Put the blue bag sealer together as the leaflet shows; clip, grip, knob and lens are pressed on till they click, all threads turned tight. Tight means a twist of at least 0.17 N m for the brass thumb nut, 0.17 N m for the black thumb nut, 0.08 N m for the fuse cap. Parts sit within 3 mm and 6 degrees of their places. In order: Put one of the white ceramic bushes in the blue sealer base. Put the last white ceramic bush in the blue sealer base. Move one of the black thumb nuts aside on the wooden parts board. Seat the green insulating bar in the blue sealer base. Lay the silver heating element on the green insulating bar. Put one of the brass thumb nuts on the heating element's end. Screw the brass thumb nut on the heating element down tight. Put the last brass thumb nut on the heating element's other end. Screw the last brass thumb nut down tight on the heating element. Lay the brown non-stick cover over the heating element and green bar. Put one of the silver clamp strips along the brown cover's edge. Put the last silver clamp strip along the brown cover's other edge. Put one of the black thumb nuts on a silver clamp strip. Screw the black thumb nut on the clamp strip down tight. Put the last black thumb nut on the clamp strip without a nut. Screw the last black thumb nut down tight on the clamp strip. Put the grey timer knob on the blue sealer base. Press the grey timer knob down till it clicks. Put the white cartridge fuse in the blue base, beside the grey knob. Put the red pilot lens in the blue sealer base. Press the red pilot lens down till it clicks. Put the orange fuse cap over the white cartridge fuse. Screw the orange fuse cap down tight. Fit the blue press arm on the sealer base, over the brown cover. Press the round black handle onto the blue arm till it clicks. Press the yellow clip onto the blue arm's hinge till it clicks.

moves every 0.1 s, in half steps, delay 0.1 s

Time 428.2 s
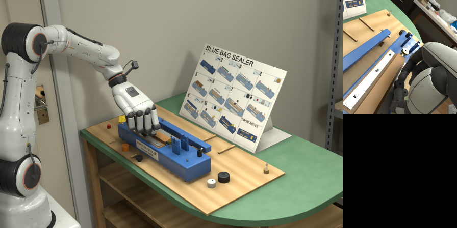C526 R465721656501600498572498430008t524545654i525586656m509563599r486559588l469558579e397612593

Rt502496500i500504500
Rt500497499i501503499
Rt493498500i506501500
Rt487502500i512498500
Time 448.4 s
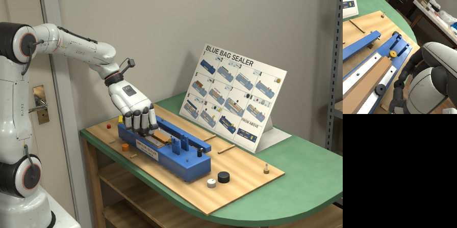C526 R465715648501600499574498433008t525545654i525585657m509564589r485560580l469559572e394609584

R552498569500488500500
R538502552501490499500
R526504533
R512510513
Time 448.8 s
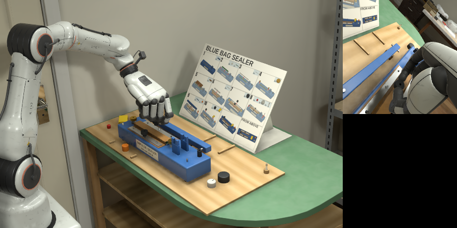C526 R477715664501600498580498439008t525545654i525585657m509564589r485560580l469559572e401614597

R504516502501498499500
R500512497
hold
hold
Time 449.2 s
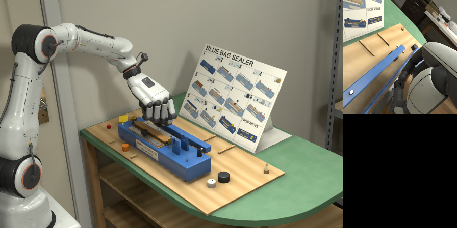C526 R478717666501600498580498440008t525545654i525585657m509564589r485560580l469559572e402615598

hold
R496498498
R494500500
R496500498
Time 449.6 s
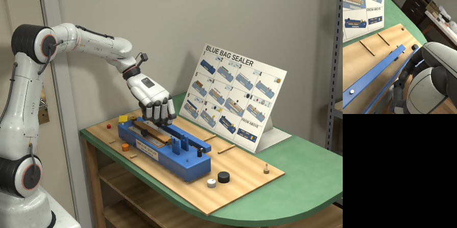C526 R477717666501600498580498440008t525545654i525585657m509564589r485560580l469559572e402615598

hold
hold
R500500497t499504499r500501499
R500504497
hold
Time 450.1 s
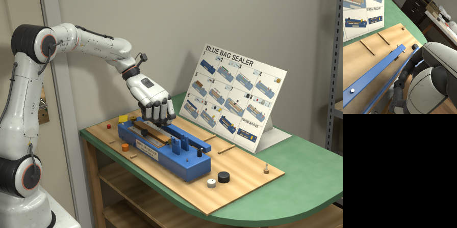C526 R477718666501600498580498440008t524545654i525585657m509564589r486561580l469559572e402615598

R499502499
hold
R500500497
R499500496
